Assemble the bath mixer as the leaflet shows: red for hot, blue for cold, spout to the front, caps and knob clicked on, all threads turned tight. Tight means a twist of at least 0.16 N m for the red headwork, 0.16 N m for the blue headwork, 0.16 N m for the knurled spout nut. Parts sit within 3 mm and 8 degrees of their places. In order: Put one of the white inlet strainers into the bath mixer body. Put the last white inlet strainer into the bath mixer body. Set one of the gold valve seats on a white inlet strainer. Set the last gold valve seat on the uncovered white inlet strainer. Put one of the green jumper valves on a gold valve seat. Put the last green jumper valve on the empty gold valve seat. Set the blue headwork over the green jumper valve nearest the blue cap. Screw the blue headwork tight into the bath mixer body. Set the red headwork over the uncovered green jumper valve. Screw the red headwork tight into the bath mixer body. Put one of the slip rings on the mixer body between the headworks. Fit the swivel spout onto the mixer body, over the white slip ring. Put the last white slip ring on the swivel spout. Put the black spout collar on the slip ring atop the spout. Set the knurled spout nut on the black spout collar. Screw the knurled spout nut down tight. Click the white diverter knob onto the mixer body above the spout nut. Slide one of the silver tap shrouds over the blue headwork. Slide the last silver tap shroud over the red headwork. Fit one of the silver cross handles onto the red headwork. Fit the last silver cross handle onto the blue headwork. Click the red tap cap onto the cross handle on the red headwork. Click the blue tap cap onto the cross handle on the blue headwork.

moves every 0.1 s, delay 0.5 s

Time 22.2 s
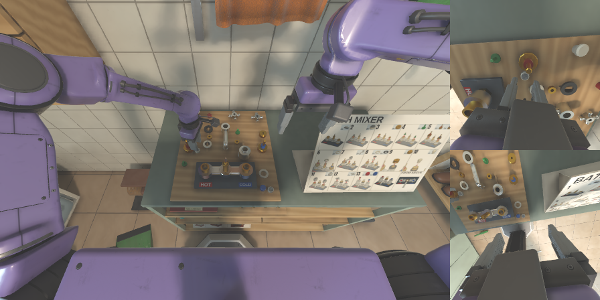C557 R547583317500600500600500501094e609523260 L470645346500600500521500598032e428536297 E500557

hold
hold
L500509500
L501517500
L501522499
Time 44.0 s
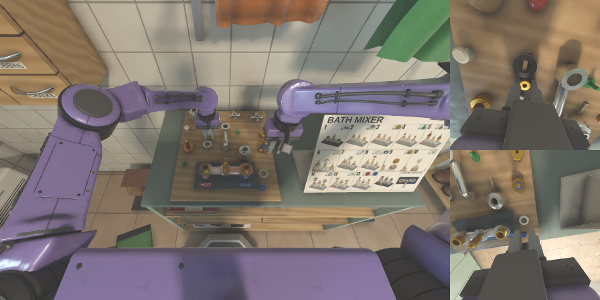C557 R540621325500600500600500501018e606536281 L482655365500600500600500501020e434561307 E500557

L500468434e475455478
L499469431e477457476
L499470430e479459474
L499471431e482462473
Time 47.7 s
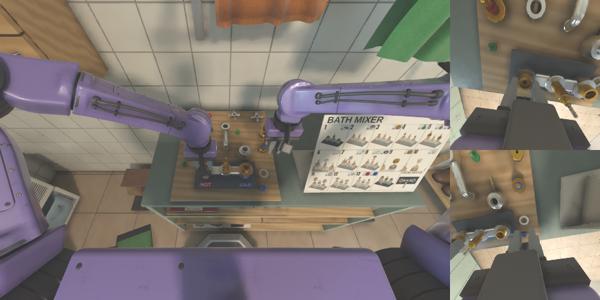C557 R540621325500600500600500501018e606536282 L481637318500600500600500501030e419531292 E500557

R475520547 L464496521e469508493
R470525556 L450505530e463514493
R467527561 L443513534e462519494
R466528563 L447523532e469522498
R465528563 L457529525e478523502
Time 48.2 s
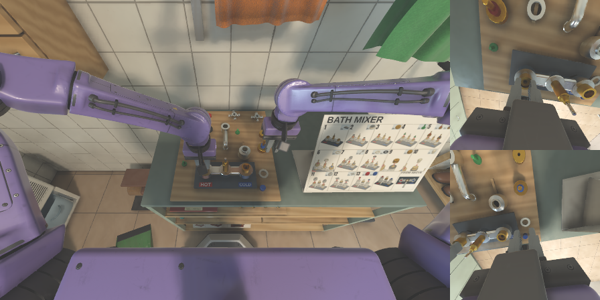C557 R539622328500600500600500501018e604536283 L481635318500600500600500501017e418531292 E500557

R465528563 L471529516
R466528562 L484524509
R469528558 L493515504
R473527550 L498508501
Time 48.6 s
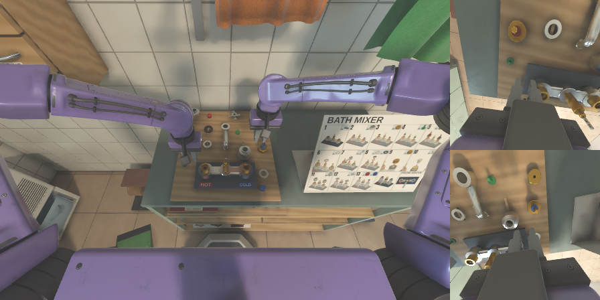C557 R531629344500600499600500501018e593541294 L467636326500600500600500501017e409534289 E500557

R481524535
R488520520e476528506
R495513509
hold
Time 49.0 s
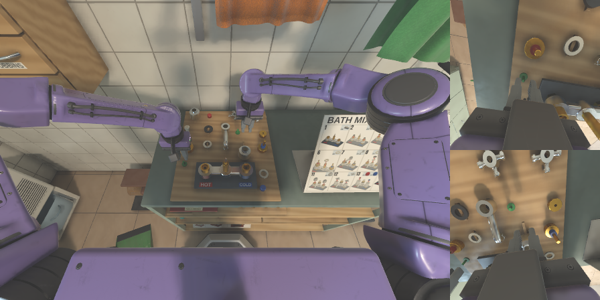C557 R520637362500600499600500501018e576551304 L458644331500600499600500501017e404540290 E500557

R500503501
L500500500
hold
hold
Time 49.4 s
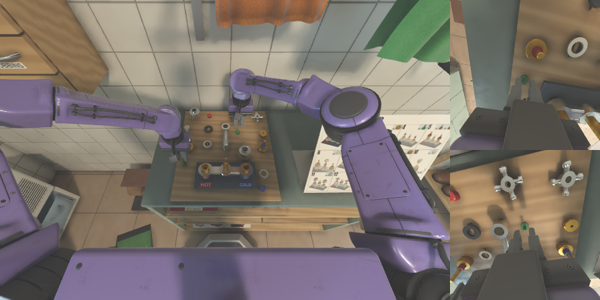C557 R514644373500600499600500501018e562563309 L458646331500600500600500501017e404541291 E500557

hold
R500509500
R500517500
R500522499
R500520500
R500514500
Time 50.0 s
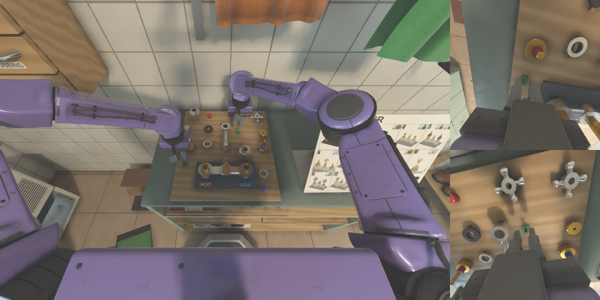C557 R514646373500600500600500501018e562565309 L458646331500600500600500501017e404541291 E500557

hold
hold
hold
hold
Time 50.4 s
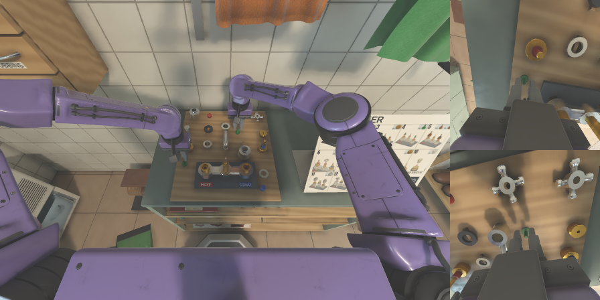C557 R514649373500600500600500501018e561567309 L458646332500600500600500501017e404541291 E500557

R500500500500500500482
hold
hold
hold
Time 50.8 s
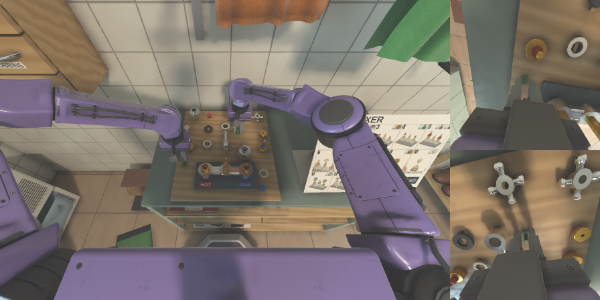C557 R514653373500600500600500501018e560569309 L458646332500600500600500501017e404541291 E500557

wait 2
R500492499
R500483496
R502473481
R503468463e533460493
R505466445e542450487
R506467432e544450483
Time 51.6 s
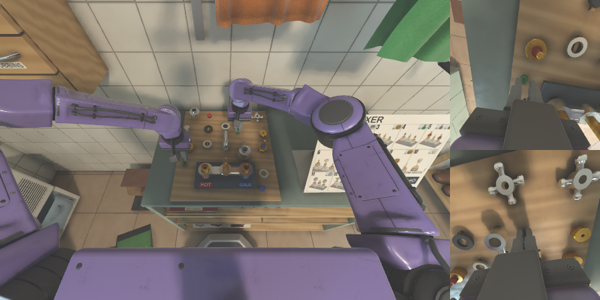C557 R514653373500600500600500501007e560569309 L458646331500600500600500501017e404541291 E500557

R506468426e541451478
R507469423e537454475
R507470422e533457473
R507471423e529461472
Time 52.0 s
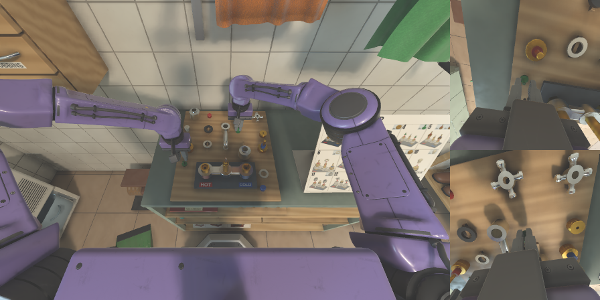C557 R514647370500600501600500501007e564562308 L458646331500600500600500501017e404541291 E500557

R507473426e525465472
R506477433e521471474
R505486449e514480481
R503495465e508489489
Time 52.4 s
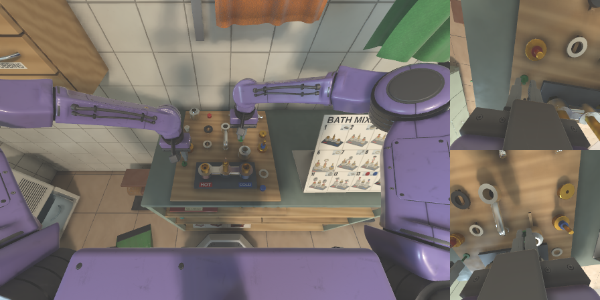C557 R516637350500600501600500501007e577547303 L458646332500600500600500501017e404541291 E500557

R501501481
hold
hold
hold
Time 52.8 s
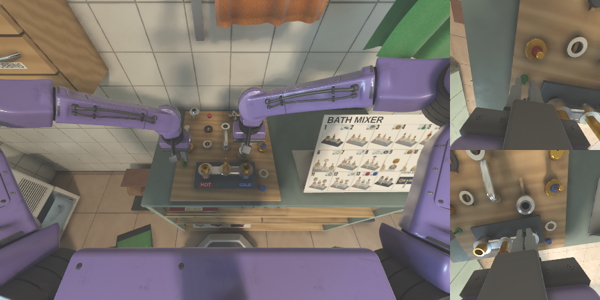C557 R518629328500600501600500501007e586536295 L458646332500600500600500501017e404541291 E500557

hold
hold
hold
hold
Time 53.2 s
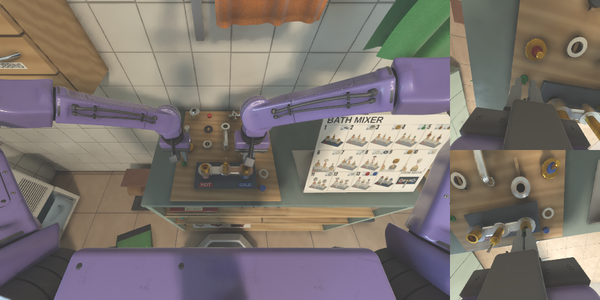C557 R519628320500600500600500501007e588533292 L458646332500600500600500501017e404541291 E500557

hold
R501507499 L500509500
R501514499 L500517500
R501519499 L499522500
R501518500 L500520500
R501513500 L500514500
R500509500
R500505499 L500503499
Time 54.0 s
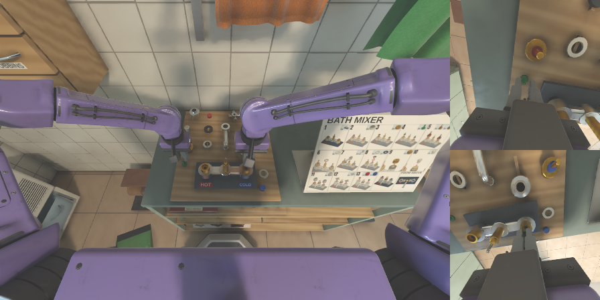C557 R519629319500600500600500501007e588533292 L458647332500600500600500501017e404541291 E500557

hold
R500501500
L500500500500500500482
hold
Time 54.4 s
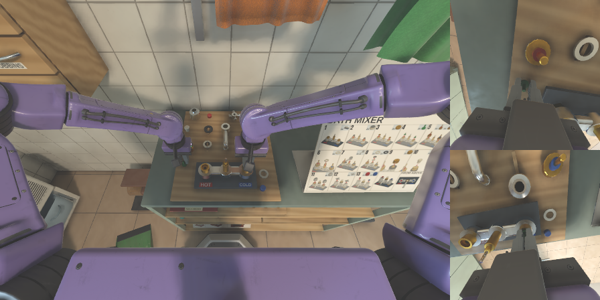C557 R519634319500600500600500501007e586535293 L458652331500600500600500501017e406544293 E500557

hold
hold
hold
hold
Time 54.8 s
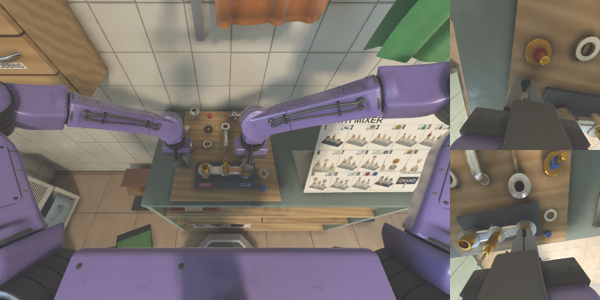C557 R519635319500600500600500501007e586535294 L458653331500600500600500501017e406544294 E500557

R500501500
R500502500500500500513
hold
R500502500
hold
R500499500 L500499500e497502499
R500493500 L500494500e496500497
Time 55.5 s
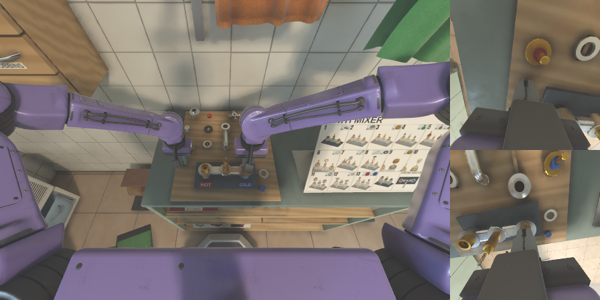C557 R519635319500600500600500501007e586535294 L458653331500600500600500501006e406544294 E500557

R501485501 L500486499e495495494
R507476510 L505474497e497487491
R516472521500500500532 L513463493e500480489
R527480537e520506494 L525456487e507475489
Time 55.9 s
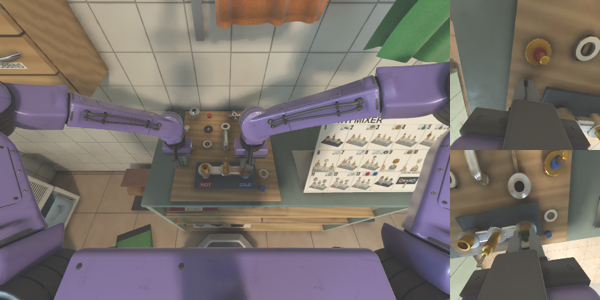C557 R519636319500600500600500501020e586536294 L458653331500600500600500501006e406544294 E500557

R535493548e520515500 L535454482e514473491
R541507556e517522506 L543457477e521472493
R542514558e513525508 L547461475e525474495
R540518554500500499500e509525510 L546467475e527477497
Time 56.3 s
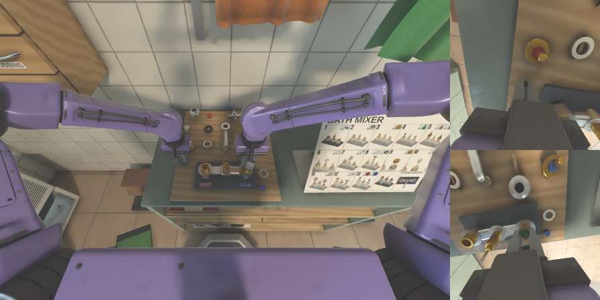C557 R520631320500600500600500501020e587534293 L458648331500600500600500501006e405543292 E500557

R535520547 L541473477e525482498
R525520533 L530485483
R515518519 L519495489
R506513508 L510501494
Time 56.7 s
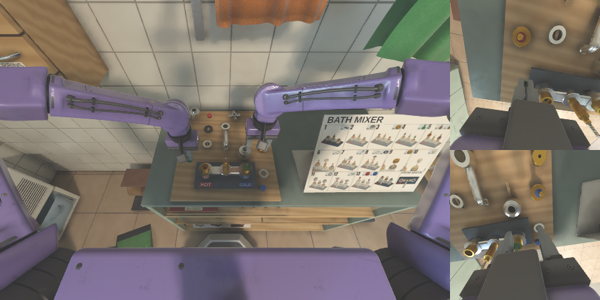C557 R529629334500600500600500501052e593537292 L468635326500600500600500501006e407535289 E500557

hold
hold
R500501500
hold
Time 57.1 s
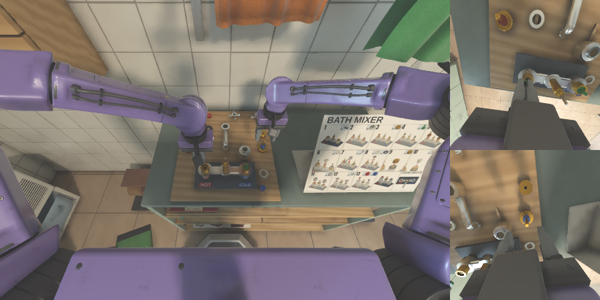C557 R539634348500600499600500501052e595545295 L480628320500600500600500501006e415529288 E500557

hold
hold
hold
hold
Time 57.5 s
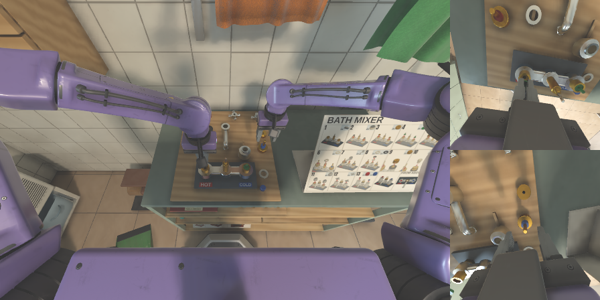C557 R540637349500600500600500501052e595546296 L482628319500600500600500501006e417529289 E500557

R500511500 L500507501
R500524500 L499515501
R500540500 L499519501
R500549501e494524512 L499517500
R500545500e495524511 L500513500
R500535499 L500509499
R500520499
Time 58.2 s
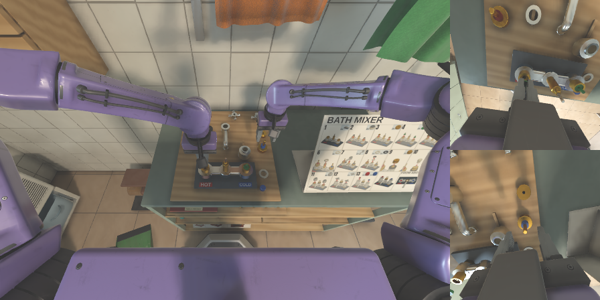C557 R540638349500600500600500501052e595547296 L482629319500600500600500501006e417529289 E500557

hold
R499504500 L500501500
hold
hold
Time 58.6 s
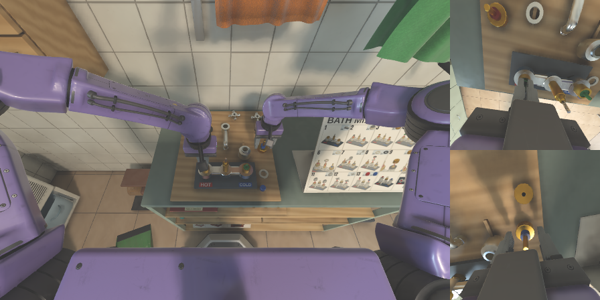C557 R540651349501600499600499501052e593552299 L481634319500600500600500501006e419531291 E500557

R500500500500500500476
hold
hold
hold
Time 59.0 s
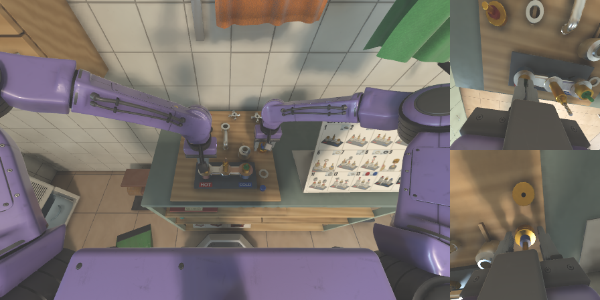C557 R540655349500600500600500501052e592555300 L481635319500600500600500501006e419531292 E500557

hold
hold
L500501500
L500502500500500500513
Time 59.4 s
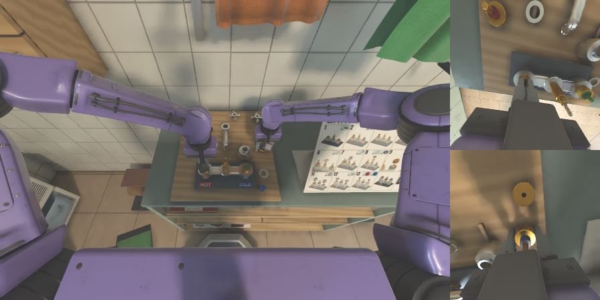C557 R540655349500600500600500501042e592555301 L482635319500600500600500501006e419531292 E500557

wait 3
R500499500 L500499500
R500493500 L500493500
R500485499500498500500 L498485501e493496494
R497471496500490500500 L492476510e486496491
R493459490500481500500 L484472521501500500532e481498491
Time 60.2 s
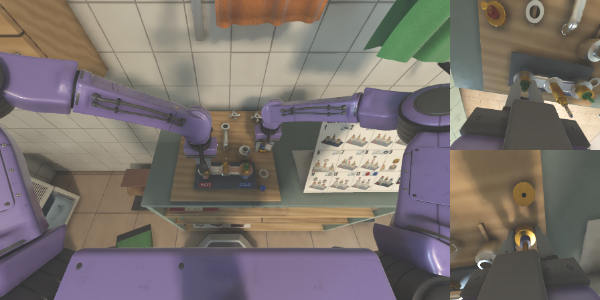C557 R540655349500600500600500501042e592555301 L482635319500600500600500501019e419531292 E500557

R486451480500473500500 L474480536e478506495
R479451469500468500500 L465493548
R472455460500465500500 L460507555
R468462453499464500500e504481489 L458514558
R465467448499463500500e500484492 L460518554
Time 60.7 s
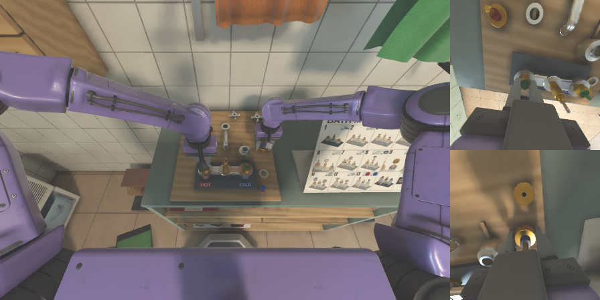C557 R540652349500600500600500503042e593554299 L481632320500600500600500501019e418530290 E500557

R464471446499464500500e498486494 L465520547
R466476449499466500500e494488497 L475520533
R470481455500470500500e492490499 L485518519
R478490466500479500500e492494501 L494513508
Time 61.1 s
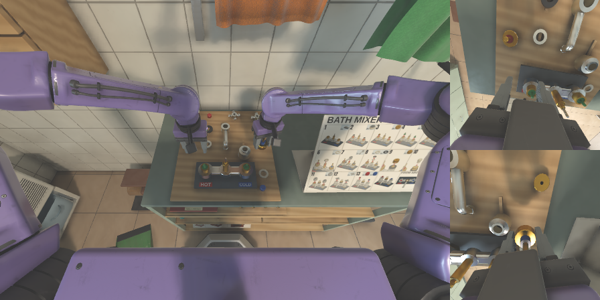C557 R535638342500600501595500531042e596547296 L473628332500600500600500501051e412533290 E500557

R486498478500487500500 L498507503
hold
R497502495
hold
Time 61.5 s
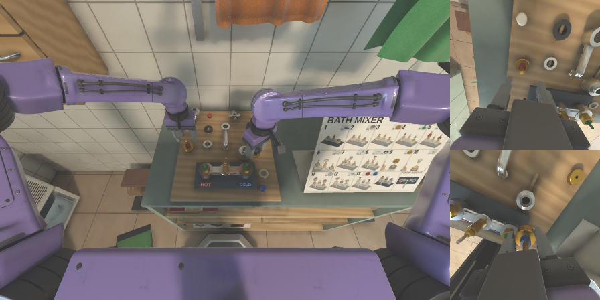C557 R525628327500600500577500564042e596542293 L462633346500600500600500501051e409540293 E500557

hold
hold
hold
hold
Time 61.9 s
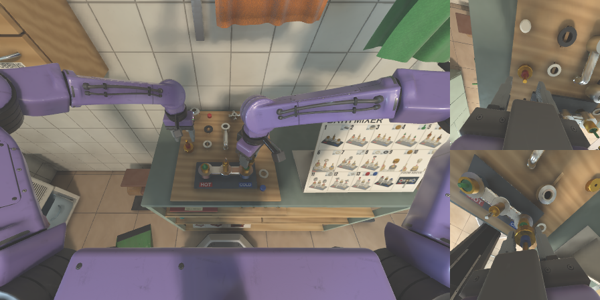C557 R519626318500600500564500577042e594541294 L460637348500600500600500501051e409542295 E500557

R500500500
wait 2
R500509499
R500518499
R500526499
R500527499
R500522500e498512507
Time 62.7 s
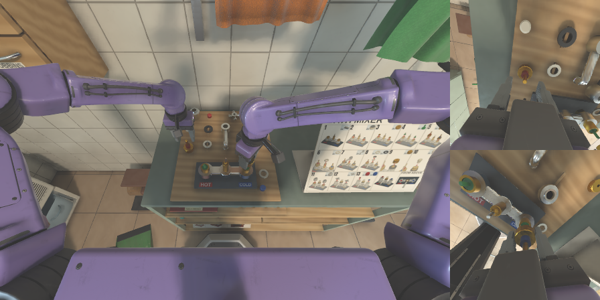C557 R519627318500600500564500577042e593541294 L460637349500600500600500501051e409542294 E500557

R500515499
R500510500
R500506500
R500504500
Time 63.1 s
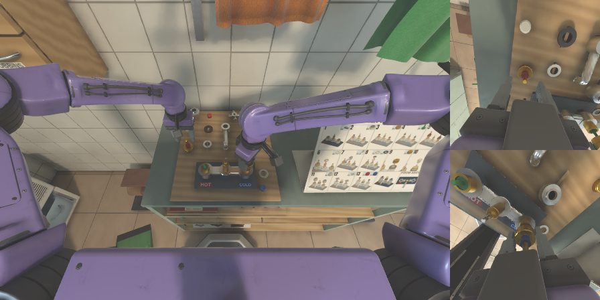C557 R519632318500600500564500577042e593542295 L460637349500600500600500501051e409542294 E500557

R500502500
hold
hold
R500501500500523500504
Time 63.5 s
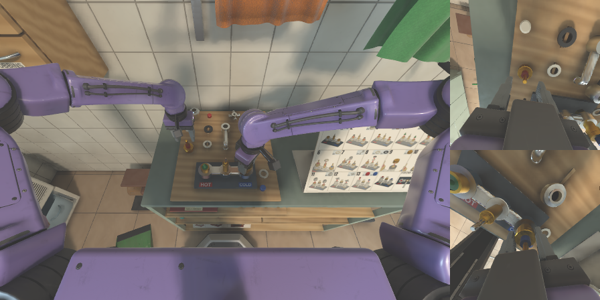C557 R519637317500600500564500577042e592545297 L460637349500600500600500501051e409542294 E500557

R500501500500545500500e491486497
R500501500500565500500
R500501500500574500500e483476495 L500500500
R500501500500578500500
R500501500500579500500e478473493
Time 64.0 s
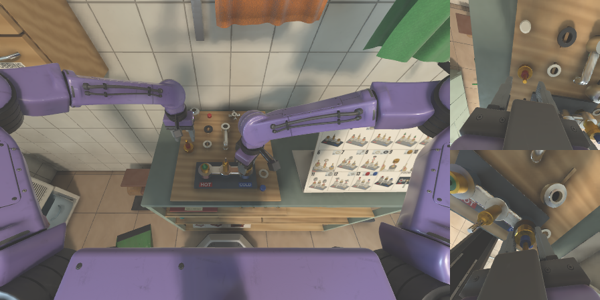C557 R519637318500600500564500577042e592546297 L460637349500600500600500501051e409542294 E500557

R500501500500579500500
R500501500500579500500e474473490
R500501500500579500500
R500501500500580500500e469473487
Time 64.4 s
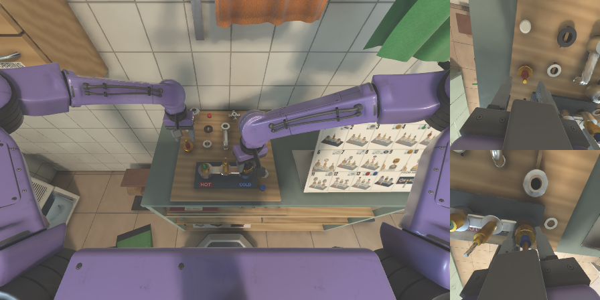C557 R519637318500600500597500526042e588540296 L460637349500600500600500501051e409542295 E500557

R499501499500579500500e456468481
R499501499500576500500e443465475
R500501500500557500500
R500501500500535499510
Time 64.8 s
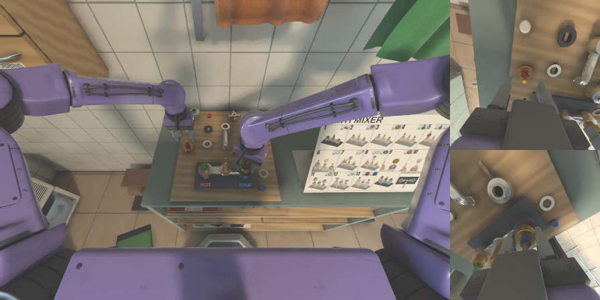C557 R519638318500600500585500448042e581532294 L460637349500600500600500501051e409542295 E500557

R500501500500516499508
hold
hold
hold
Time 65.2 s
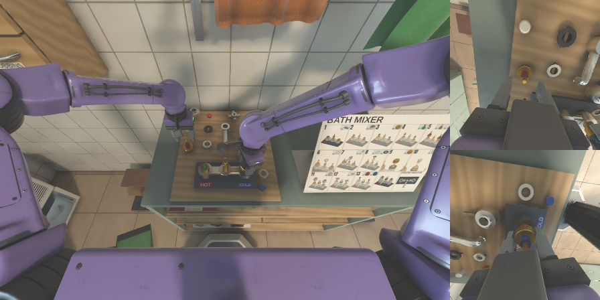C557 R519638317499600499522500403042e570523288 L460637348500600500600500501051e409542294 E500557

R500499500
hold
hold
hold
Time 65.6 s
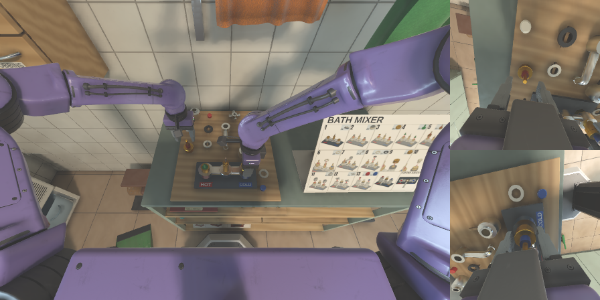C557 R519638318500600499501499400050e563519285 L460637349500600500600500501051e409542294 E500557

R500500500500475500500e501500500
R500499499500450500500
R500499499500428500500
R500499499500418500500e536519516
R500500500500415501500
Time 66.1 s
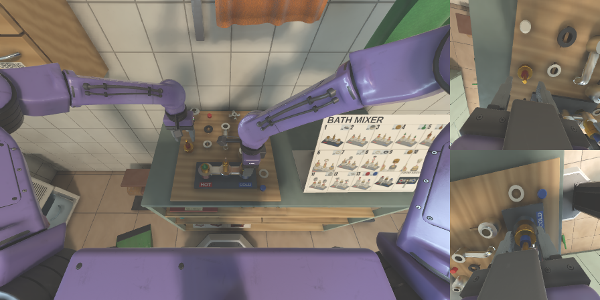C557 R519638318500600500501500400050e562519285 L460637349500600500600500501051e409542294 E500557

R500500501500414501500e542529518
R501500501500414500500
R500500501500414500500e536532515
R500500501500414500500
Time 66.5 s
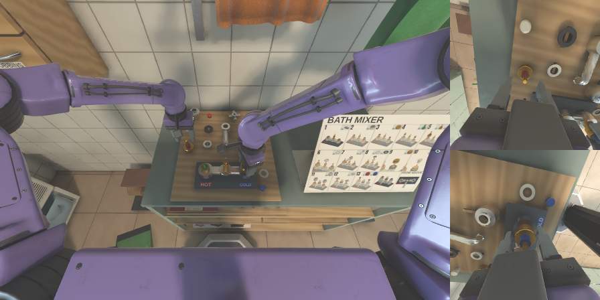C557 R519638317500600500546500411050e565520286 L460637349500600500600500501051e409542295 E500557

R500500501500414500500e531533513
R501500501500414500500
R500500500500413500500e525532509
R500500500500413500500
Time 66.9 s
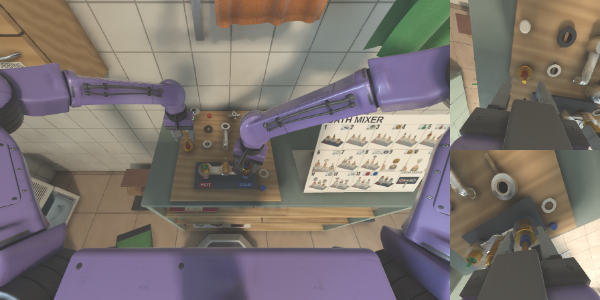C557 R519637317500600500598500479050e576527291 L460637349500600500600500501051e409542294 E500557

R500500500500413500500e520533507
R500500500500414500500
R501500500500414500500
R500500500500414500500e514528504
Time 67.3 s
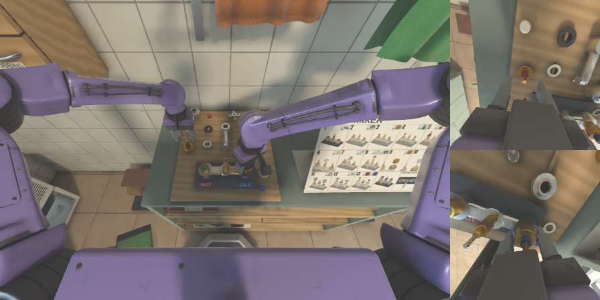C557 R519638318500600500578500562050e585537295 L460637349500600500600500501051e409542294 E500557

R500500500500413500500
R500501500500413500500e512529503
R500501500500413500500
R500500500500413500500e511525501
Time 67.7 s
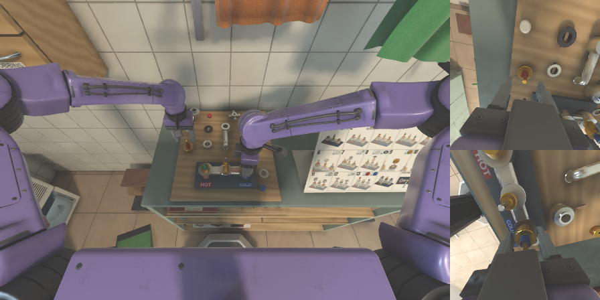C557 R519637318500600500500500600050e592546297 L460637349500600500600500501051e409542294 E500557

R500500500500413501500
R500500500500413500500e510525500
R500500500500413500500
R500500500500414500500e506524500
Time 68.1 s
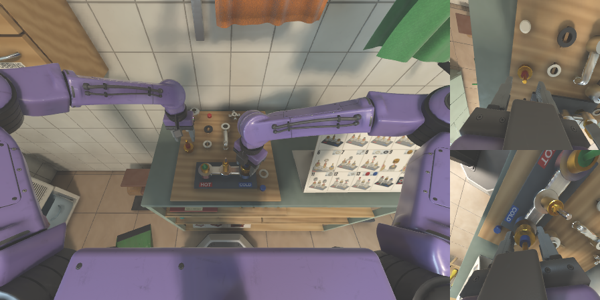C557 R519638318500600500422500563050e595554298 L460637349500600500600500501051e409542294 E500557

R500500500500414500500
R500500500500414500500e506527499
R501500500500421500487e505528499
R501500500500462500500
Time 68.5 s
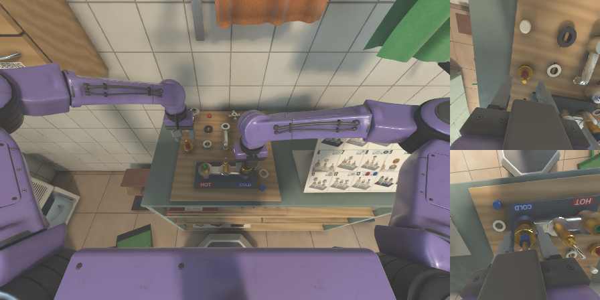C557 R519638318500600500402500479050e598561299 L460637349500600500600500501051e409542294 E500557

R500501500500511500500
R500501500500553500500e500488500
R500501500500575500495
R500501500500583500500e498480500
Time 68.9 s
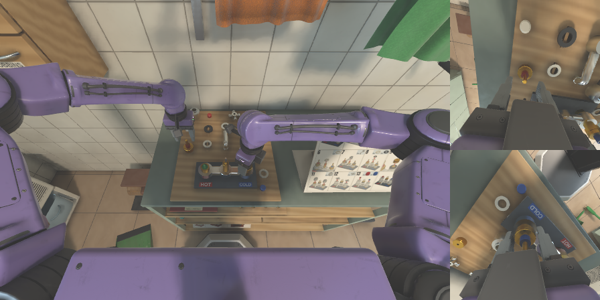C557 R519637318500600500454500411050e600567299 L460636349500600500600500501051e409542294 E500557

R500501500500586500500
R500501500500587500500e496479500
R500501500500587500500
R500501500500587500500e493479500
